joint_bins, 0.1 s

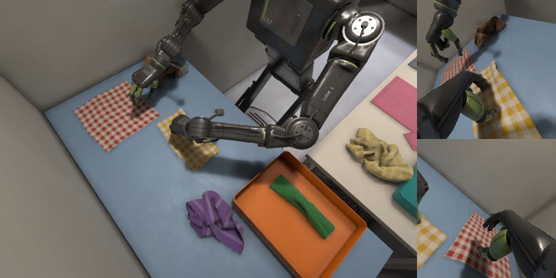R joints 20 39 -32 110 7 -55 41, 548 -215 96, 39 1 -92, 92 9 39, 46, tips 15 16 124, 24 78 125, 6 78 125, -10 40 66, -21 39 60. L joints 58 17 -73 70 87 -58 -50, 492 -22 26, 0 -1 -100, 0 100 -1, 54, tips 15 -12 124, 24 -81 125, 6 -81 125, -10 -40 66, -21 -39 59. Torso joints 440. Base. Camera 745 349 830, -34 -32 -88, -76 65 5

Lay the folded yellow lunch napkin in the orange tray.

128 128 128 128 128 128 128 123 128 128 128 128 128 128 128 128 128 128 128 128 128 128 128 127 128 128 128 128 129 127 143 128 128 128 128 128 128 128 128 128 128 128 128 128 128 128 128 128 128 128
